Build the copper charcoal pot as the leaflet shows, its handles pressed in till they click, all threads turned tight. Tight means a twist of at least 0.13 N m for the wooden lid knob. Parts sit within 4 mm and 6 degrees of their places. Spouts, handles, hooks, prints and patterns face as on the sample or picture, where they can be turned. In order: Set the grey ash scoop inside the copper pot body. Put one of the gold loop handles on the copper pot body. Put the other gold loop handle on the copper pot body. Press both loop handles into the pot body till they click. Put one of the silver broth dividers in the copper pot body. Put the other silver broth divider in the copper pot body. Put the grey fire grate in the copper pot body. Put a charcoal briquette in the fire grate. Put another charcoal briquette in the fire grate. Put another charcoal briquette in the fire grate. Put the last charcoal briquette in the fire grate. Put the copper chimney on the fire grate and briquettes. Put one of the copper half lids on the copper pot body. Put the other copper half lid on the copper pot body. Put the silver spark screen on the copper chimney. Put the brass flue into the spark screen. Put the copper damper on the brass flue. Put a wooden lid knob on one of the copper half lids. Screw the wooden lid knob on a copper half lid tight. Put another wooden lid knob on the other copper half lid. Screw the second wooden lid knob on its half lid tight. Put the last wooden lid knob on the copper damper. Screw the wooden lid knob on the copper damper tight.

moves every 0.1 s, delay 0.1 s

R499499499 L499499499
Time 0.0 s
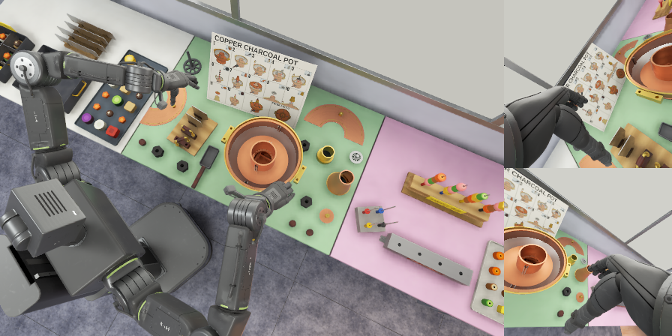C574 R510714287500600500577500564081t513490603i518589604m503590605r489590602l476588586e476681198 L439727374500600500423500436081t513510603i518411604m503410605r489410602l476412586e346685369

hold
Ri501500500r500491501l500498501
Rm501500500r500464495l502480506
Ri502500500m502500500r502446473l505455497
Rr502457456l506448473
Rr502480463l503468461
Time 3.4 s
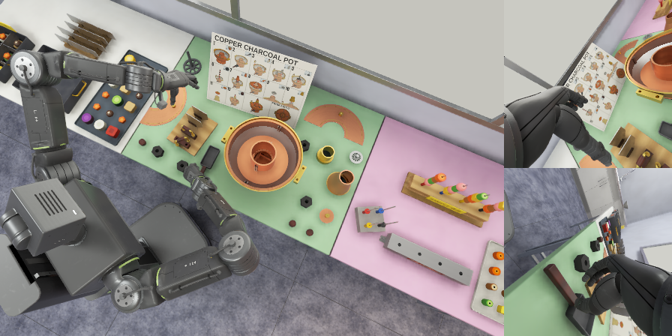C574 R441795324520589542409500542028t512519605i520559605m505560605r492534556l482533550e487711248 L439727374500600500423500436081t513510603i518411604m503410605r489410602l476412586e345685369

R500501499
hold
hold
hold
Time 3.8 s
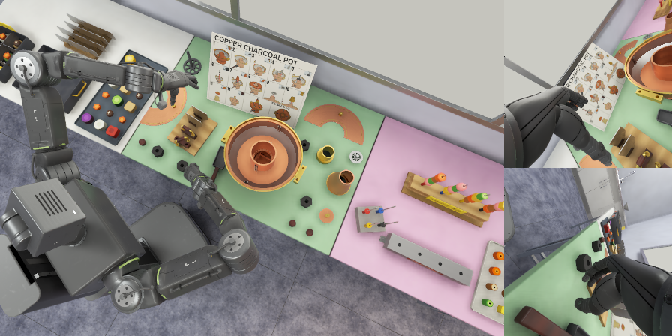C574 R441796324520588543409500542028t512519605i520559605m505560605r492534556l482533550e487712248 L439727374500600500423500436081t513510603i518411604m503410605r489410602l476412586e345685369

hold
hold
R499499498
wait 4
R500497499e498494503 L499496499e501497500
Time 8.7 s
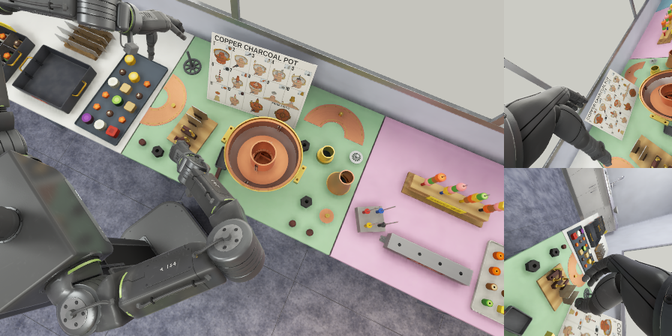C574 R446736327520588543409500542028t512519605i520559605m505560605r492534556l482533550e494652252 L444667377500600500423500436081t513510603i518411604m503410605r489410602l476412586e354626374

B546491498
B551490498
B553489498
B554490498
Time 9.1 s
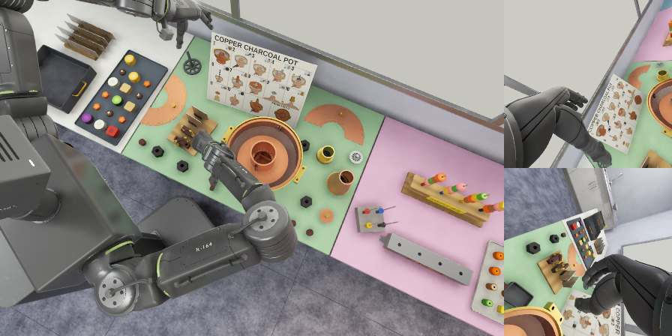C574 R465736337520588543409500542028t512519605i520559605m505560605r492534556l482533550e513652261 L463667387500600500423500437081t513510603i518411604m503410605r489410602l476412586e372626384

B552490498
B550490498
B545491498
B539493498
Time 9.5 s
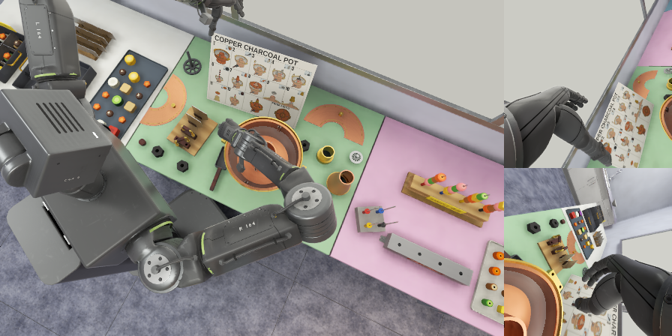C574 R482736345520588543410500543028t512519605i520559605m505560605r492534556l482533550e527652268 L481667395500600500422500437081t513510603i518411604m503410605r489410602l476412586e387626391

B531494498
B523495499
B514497500
hold
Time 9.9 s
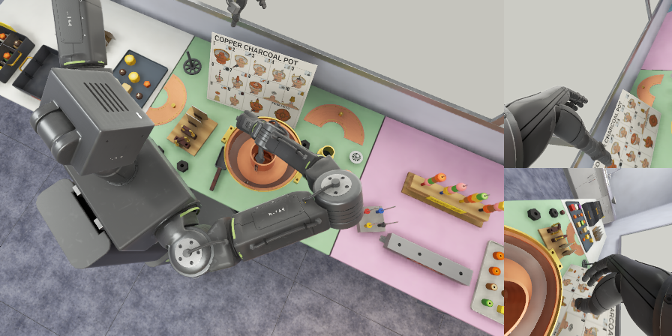C574 R496736352520588542410500543028t512519605i520559605m505560605r492534556l482533550e541652274 L495667402500600500422500437081t513510603i518411604m503410605r489410602l476412586e400626398

hold
hold
hold
hold
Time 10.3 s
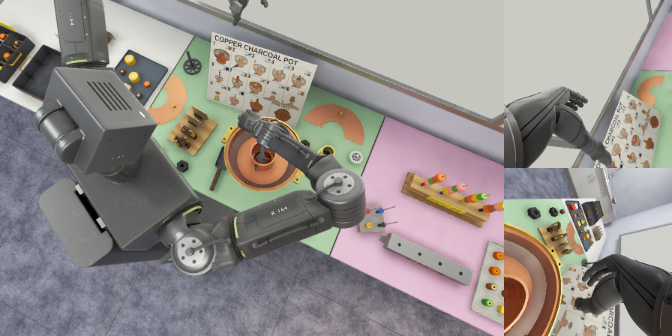C574 R495736351520588543410500543028t512519605i520559605m505560605r492534556l482533550e540652275 L494667402500600500422500437081t513510603i518411604m503410605r489410602l476412586e400626399

hold
hold
hold
hold
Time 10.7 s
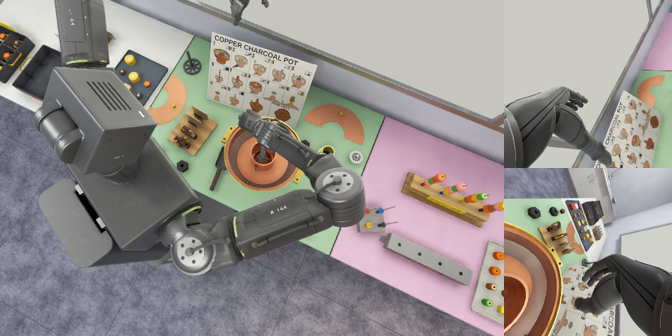C574 R496736352520588542410500543028t512519605i520559605m505560605r492534556l482533550e540652275 L495667402500600500422500437081t513510603i518411604m503410605r489410602l476412586e401626399

hold
hold
hold
R496493505
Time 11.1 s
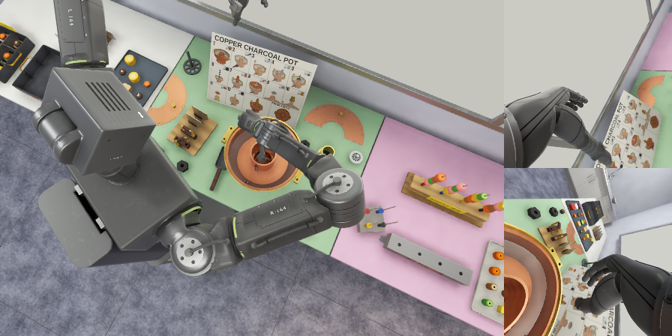C574 R496736352520588543410500543028t512519605i520559605m505560605r492534556l482533550e540652275 L494667402500600500422500437081t513510603i518411604m503410605r489410602l476412586e401626399

R489486510
R473480510501499499500
R457479503502499499500
R444485490502498499500
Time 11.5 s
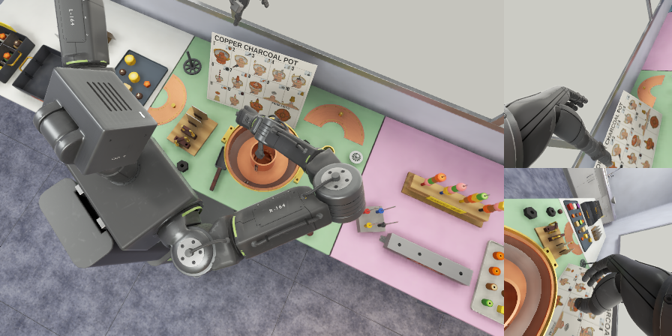C574 R491732355521588543410500543028t512519605i520559605m505560605r492534556l482533550e539652278 L495667402500600500422500437081t513510603i518411604m503410605r489410602l476412586e401626399

R440493478503498499500
R443507469503498499500
R449521464503498499500
R458535463503498500500
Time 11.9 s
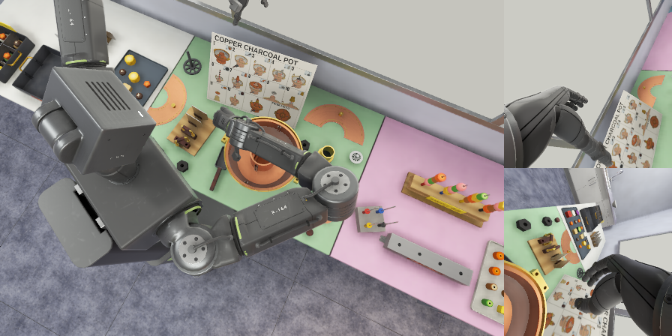C574 R472731348521587545409501541028t512519605i520559605m505560605r492534556l482533550e540668278 L494667402500600500422500437081t513510603i518411604m503410605r489410602l476412586e401626399

R467546464503497500500
R476555466e491561482
R483560467502497499500
R488563469502498499500
